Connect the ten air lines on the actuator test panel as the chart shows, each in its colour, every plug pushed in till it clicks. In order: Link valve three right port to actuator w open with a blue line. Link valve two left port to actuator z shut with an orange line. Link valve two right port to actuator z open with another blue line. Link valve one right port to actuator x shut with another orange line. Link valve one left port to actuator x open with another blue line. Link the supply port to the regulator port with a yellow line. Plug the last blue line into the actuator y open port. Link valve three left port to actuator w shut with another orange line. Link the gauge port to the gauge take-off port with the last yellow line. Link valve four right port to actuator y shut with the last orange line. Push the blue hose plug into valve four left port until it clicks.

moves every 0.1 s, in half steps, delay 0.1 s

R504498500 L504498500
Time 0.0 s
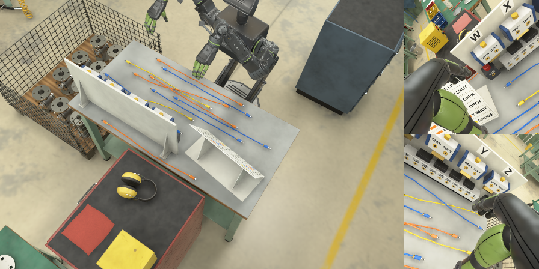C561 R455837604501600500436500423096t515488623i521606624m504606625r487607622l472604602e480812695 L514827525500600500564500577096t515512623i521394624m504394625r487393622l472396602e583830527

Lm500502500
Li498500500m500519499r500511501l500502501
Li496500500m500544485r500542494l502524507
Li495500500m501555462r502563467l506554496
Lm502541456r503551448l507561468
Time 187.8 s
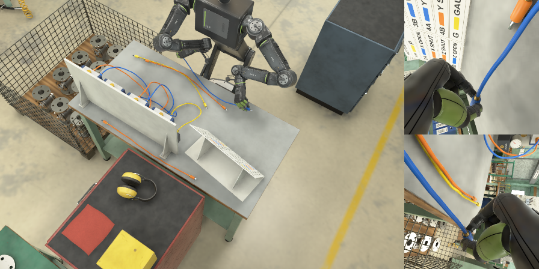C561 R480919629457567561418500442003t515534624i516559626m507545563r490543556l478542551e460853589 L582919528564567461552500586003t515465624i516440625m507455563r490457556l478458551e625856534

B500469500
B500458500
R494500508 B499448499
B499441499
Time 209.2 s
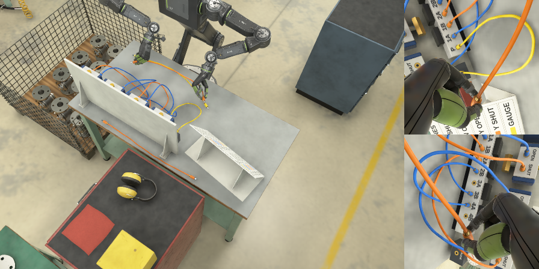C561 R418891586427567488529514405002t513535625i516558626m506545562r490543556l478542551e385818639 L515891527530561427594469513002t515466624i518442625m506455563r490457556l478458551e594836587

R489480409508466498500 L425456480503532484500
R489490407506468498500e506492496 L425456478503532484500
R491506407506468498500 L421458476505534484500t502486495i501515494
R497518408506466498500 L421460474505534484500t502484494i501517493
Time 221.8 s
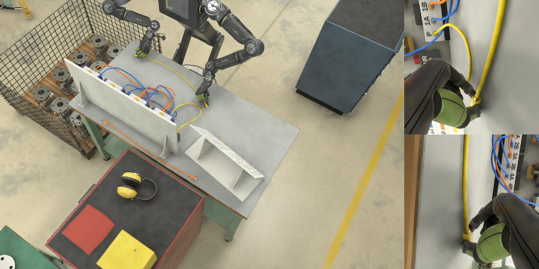C561 R411932633427567488516499401004t515532624i516558625m507544570r490540562l479540555e372876683 L522931541534567434588501547003t515466624i516441626m507456571r490460563l479460556e584848578

hold
Rt501514496i502488496m500500497r500501497l500501498 Lt502487496i503515495m500500497r500499497l500500498
R498500500t502519494i503483493m500500497 L504498508t502481494i504520492m500500497l500500498
R496498498t502520493i503482492m500500497e499502510 L505492516t502481493i504521491m500500497r500499497l500500498
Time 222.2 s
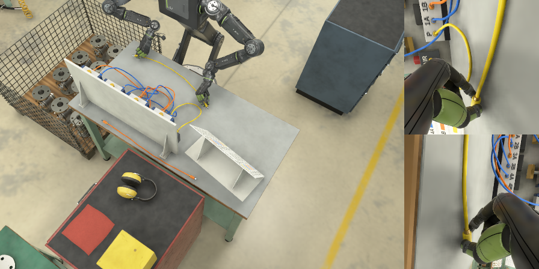C561 R411932633427567488516499401004t515532624i516558625m507544566r490540558l479540553e372876683 L522931541534567434588501547003t515466624i516442626m507456567r490459559l479459553e584848578

R490492491t503520493i503481492m500501498r500501499l500501499e497500516 L509484527t502480493i503522491m500500497l500499498
R485486485502498502500t503515496i502487496m500501498r500501499e493492516 L508476535r500499498
R479478481504492502500t502510498i501493498l500501499e485476511 L498466536t503486496i500516494m500499498
R471476480506488502500r500501499e477460509 L490462535t503491498i502511497r500499499
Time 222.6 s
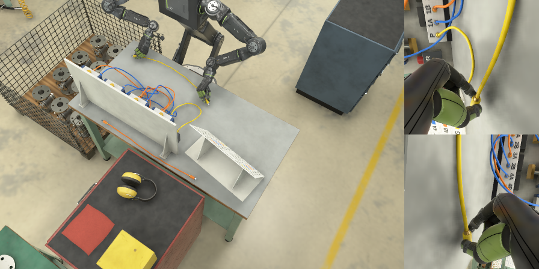C561 R409930631426567488517501402004t514532624i516557625m507545563r490541557l478541551e371875686 L524928547534567434588500547002t514466624i516442626m507456564r490458557l478458551e587846580

R461474478508486502500 L494458540r499498499
R453472477510484505500r499501499 L500452542500502500500
R451474477510484505500 L488446531500506498500
R451476477510482503500t503511497i502490497 L465442514500512498500
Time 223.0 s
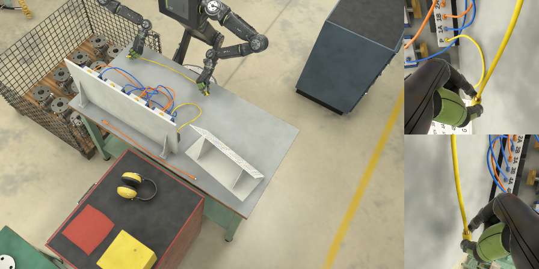C561 R400924625426565484528508404004t514532625i516558626m507545563r490542556l478542551e365865689 L522918555534567434589500546004t516467625i516442626m507455563r490457556l478458551e590844583

R449478475510482503500t502510497i501491497r500501500 L438446495502518498500
R447478473510482505500t502511497i501490497 L419454479502522498500
R448480471512482505500t501510497i501491497 L409464473502524498500
R450482469512482503500t502511497i502490497e491452512 L406470471502526498500
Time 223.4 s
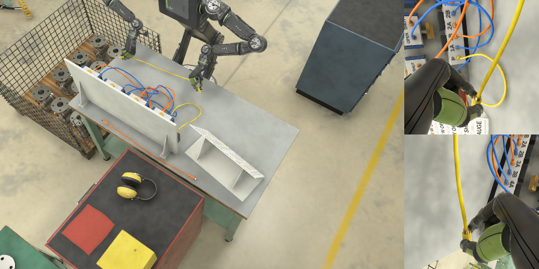C561 R389920619426564479540516410004t515532625i516558626m507545563r490543556l478542551e361853695 L508908553525567431594498533004t516467625i516442626m507455563r490457556l478458551e588843581

R452484467510482503500t502513496i502488496e494456504 L404476471502526498500t501488496i502513495
R452484467510482505500t502511497i502490497 L402480470502526498500t501489496i502512496
R454486467512482505500t501509497i501491497 L401484474502526498500t501487495i502513495e434496454
R454486463510482505500 L401484478502526498500t501485495i502515494e430490456
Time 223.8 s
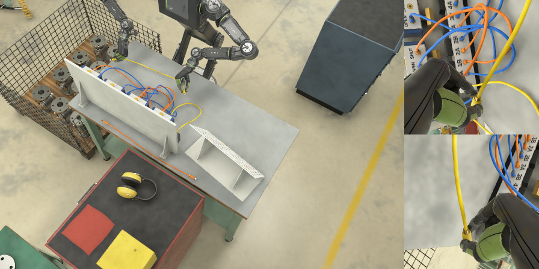C561 R379917612428564475551525418004t515532625i516558626m507545563r490543556l478542551e360844696 L486904545513568428599496514003t516467624i517442626m507455563r490457556l478458551e576844571

R458486462510482503500t501511497i501490497 L401486482502526498500t501483494i502517493
R458488462512482503500t501510497i501491497 L399490486504526498500t501482494i503520492
R460488458512482505500t502510497 L398490490504526500500t501480493i503521491
R463490454510482505500 L398490496502526500500
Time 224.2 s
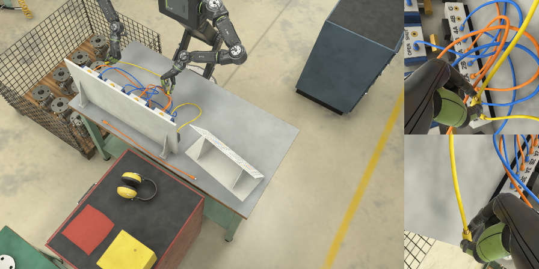C561 R370914603429564470560533427004t515532624i516558626m507545563r490543556l478542551e359838693 L464902541501570429600494495003t516466624i518443626m507455563r490457556l478458551e561842562

R467492452510484505500 L400490504502526498500e415486477
R469492452512484505500e505478450 L399490514502528498500i493517492e415482481
R475492450512482505500e507488452 L402490525502526500500e417484487
R479494447510482505500t501510497e509494450 L408494537502526500500t509489497i492512495
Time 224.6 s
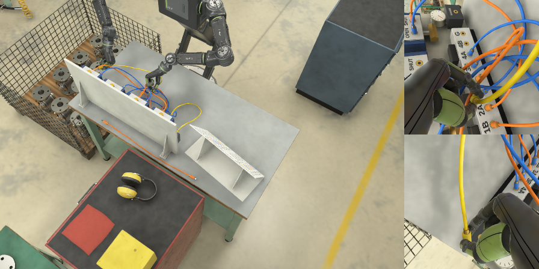C561 R362913591431565467568541439004t516532624i516558626m507545563r490543556l478542551e360832684 L441900542488571431597492476000t507460622i526447625m507455563r490457556l478458551e543840557

R485494445510482505500e511498447 L411496551502526498500t510490498i494512495
R491496445510482505500e513500447 L414496561502526498500t510491498i495512495
R499496450508484502500e513508451 L422500570504526498500t510485496i499515494
R506500456508488502500t501511497 L432508570502524498500t510485496i501514495
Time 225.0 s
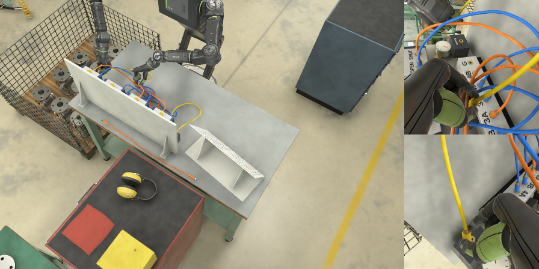C561 R360912579434565463574547451004t515532624i516558626m507545563r490543556l478542551e362831673 L422900552477573435590492458002t507467624i517445625m507455563r490457556l478458551e526837556

R510500467506490502500t501510497i501492497 L440514561502520500500t508488497i501510497
R511502475 L453520547502516500500t507484496i501511496
R509498486 L470514530502510500500t505481495i501513495
R506498494 L485506513500504500500t504483496i502512496
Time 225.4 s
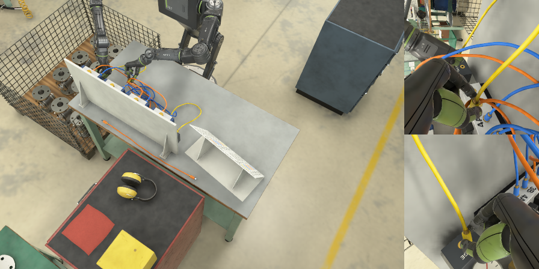C561 R361913572435566461576549457004t515532624i516558625m507545563r490543556l478542551e365832665 L409904564469574440584491446004t513469625i516445626m507455563r490457556l478458551e512838558

R504496498 L494502504500502500500t503486496i502510496
hold
L504498498t503486496i501512496
hold
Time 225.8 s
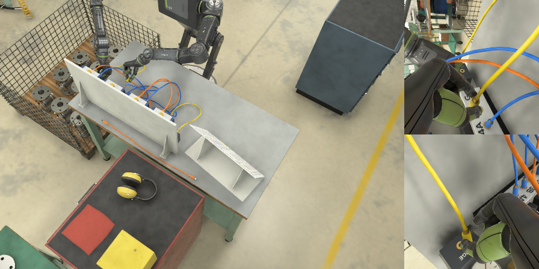C561 R362913571435566461576549457004t515532624i516558625m507545563r490543556l478542551e365832664 L408904565469574441583491445004t513468625i517444626m507455563r490457556l478458551e510838559

hold
hold
R504498500 L504498500
R506496500 L506498500
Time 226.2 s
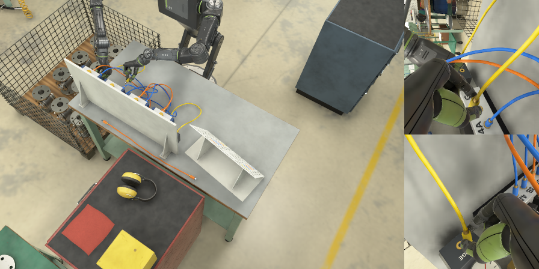C561 R362913571435566461576549457004t515532624i516558625m507545563r490543556l478542551e365832664 L408904564469574441583491445004t512468625i516444626m507455563r490457556l478458551e510838559

L506498500
R504496500
hold
hold
hold
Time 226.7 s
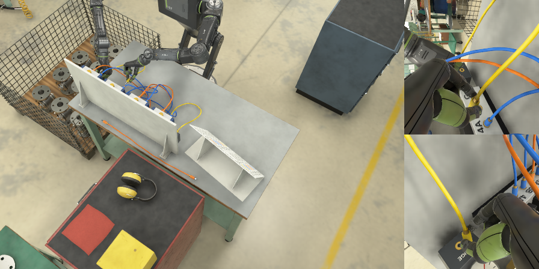C561 R362913571435566461576549457004t515532624i516558625m507545563r490543556l478542551e365832664 L408904564469574441583491445004t512468625i516444626m507455563r490457556l478458551e510838559

hold
hold
hold
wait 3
R496506500504498498500
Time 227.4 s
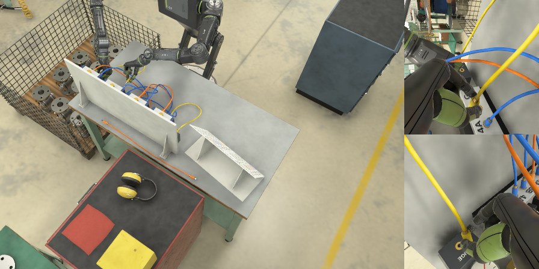C561 R362913571435566461576549457004t515533624i516558625m507545563r490543556l478542551e365832664 L408904564469574441583491445004t512468625i516444626m507455563r490457556l478458551e510838559

R490514499508496496500t502512497i502489497
R486522497510494495500t502513496
R484524497510492495500
R484520495508494494500i502488496
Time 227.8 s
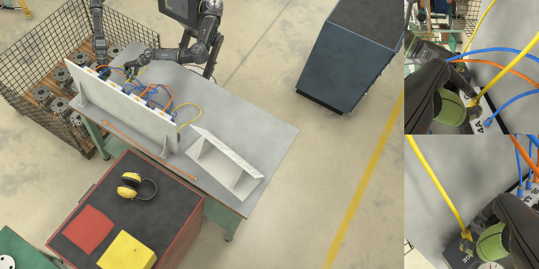C561 R360916570438569463578549461004t515533624i516558626m507545563r490543556l478542551e366834662 L408904564469574441583491445004t513468625i516444626m507455563r490457556l478458551e510838559

R488510491
R492502492
R496498492500500500500
R497496490
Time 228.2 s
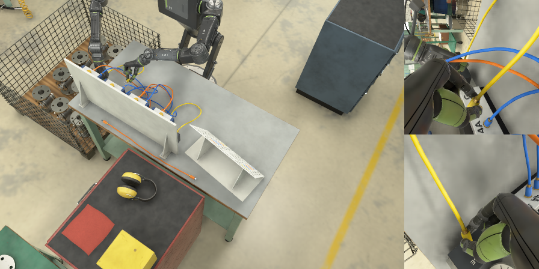C561 R357920569441572464580548465003t515533624i516558626m507545563r490543556l478542551e367839659 L408905564469574441583491445004t513468625i516444626m507455563r490457556l478458551e510838559

R496496492
hold
Rt501513496i502487495
Rt501516495i502484494
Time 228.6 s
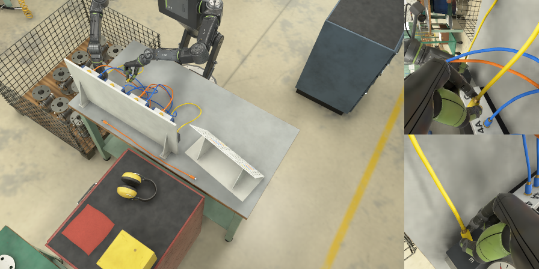C561 R356919567441572464581548465003t516534624i516558626m507545563r490543556l478542551e368839658 L408904564469574441583491445004t513468625i516444626m507455563r490457556l478458551e510838559

Rt501518493i502482492
Rt501521492i503479491
Rt502523491i505477490
Rt502526489i505475488
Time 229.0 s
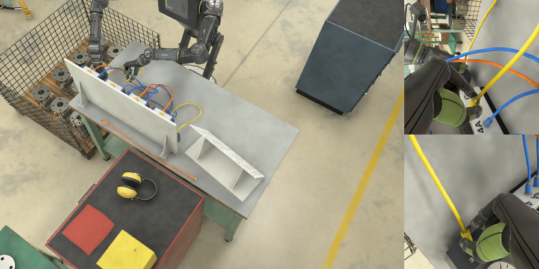C561 R356920567441572464580548465003t516534624i516558625m507545563r490543556l478542551e368840658 L408904564469574441583491445003t513468625i516444626m507455563r490457556l478458551e510838559

hold
hold
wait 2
R500498500
R500498498496496504500t502528488i506472487
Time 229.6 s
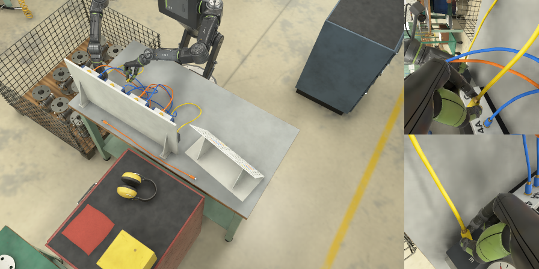C561 R356920567441572464580548465002t516534624i516558625m507545563r490543556l478542551e368840658 L408904564469574441583491445003t513468625i516444626m507455563r490457556l478458551e510838559

R498496496492494506500t502528487i506471486
R495496490492496504500
R489496483
R487496479
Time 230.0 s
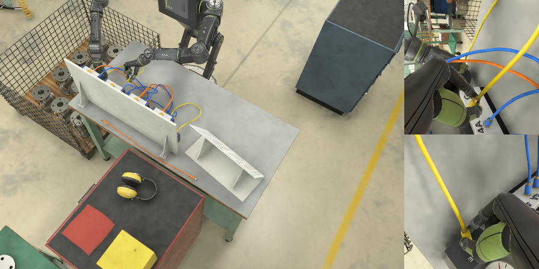C561 R355919566441570459580548466002t517535624i516558625m507545563r490543556l478542551e368840659 L408904564469574441583491445003t513468625i516444626m507455563r490457556l478458551e510838559

R485498477
R487500479
R489500483
Lt501487497
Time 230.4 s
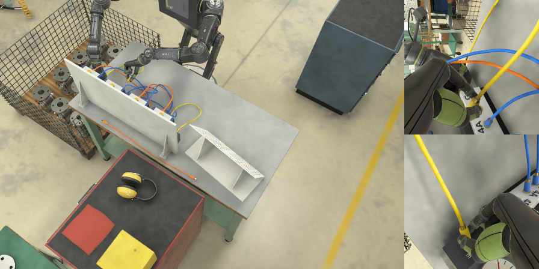C561 R355919565441570460581548466000t522536623i516558625m507545563r490543556l478542551e369842657 L409904565469574441583491445003t513468625i516444626m507455563r490457556l478458551e510838559

hold
hold
hold
hold
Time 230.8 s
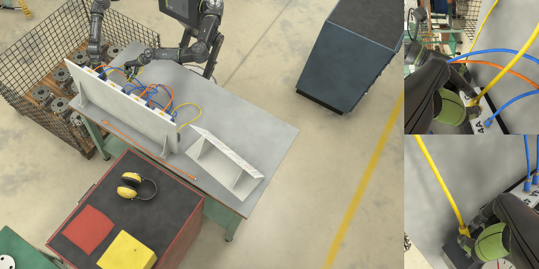C561 R354919565441570460581548466000t523536623i516558625m507545563r490543556l478542551e369842657 L409904565469574441583491445003t512467625i516444626m507455563r490457556l478458551e510838559

hold
hold
Lt504487497
hold
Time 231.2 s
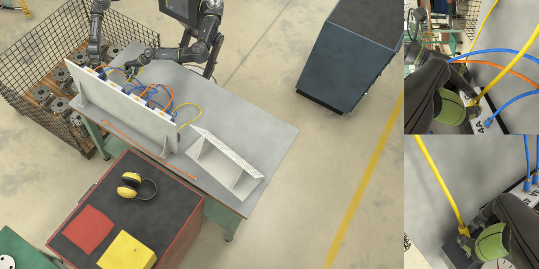C561 R354919564441570460581548466000t524536623i516557625m507545563r490543556l478542551e369842657 L409904565469574441583491445003t511467625i516444626m507455563r490457556l478458551e510838559

hold
R496502496
R502502504t495524490i505473486e496490508
Rt495522491i505474487
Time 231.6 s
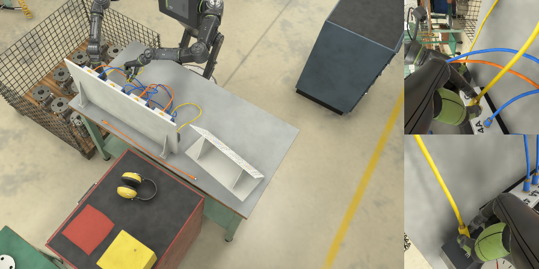C561 R355919565441570459581548466000t523536623i516557625m507545563r490543556l478542551e369842657 L409904564469574441583491445002t512467625i516444626m507455563r490457556l478458551e510838559

R502502502t495521492i505475489
Rt495521492i504477489
Ri504477490
Rt496520492i504478490
